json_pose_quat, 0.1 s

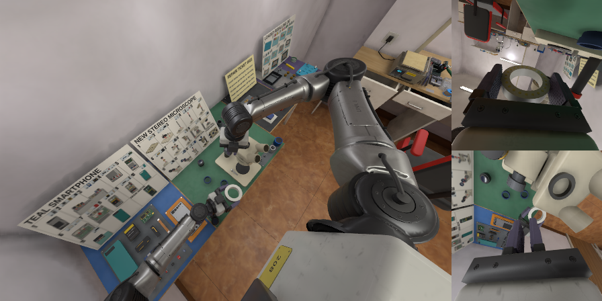R 369 -264 310, -1 8 -100, -78 -62 -4, 14. L 277 -165 96, -26 -91 -31, 97 -24 -10, 82. Base. Camera 203 -46 832, 31 -34 -89, -74 -68 0
{"right": {"position": [0.369, -0.264, 0.310], "rotation": [0.032, -0.901, 0.433, 0.023], "gripper": 0.014}, "left": {"position": [0.277, -0.165, 0.096], "rotation": [0.329, 0.619, 0.522, -0.486], "gripper": 0.082}, "base": [0.000, 0.000, 0.000]}

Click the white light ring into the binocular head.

{"right": {"position": [0.360, -0.316, 0.307], "rotation": [0.009, -0.878, 0.478, 0.007]}, "left": {"position": [0.274, -0.198, 0.076], "rotation": [0.383, 0.581, 0.582, -0.421], "gripper": 0.070}}
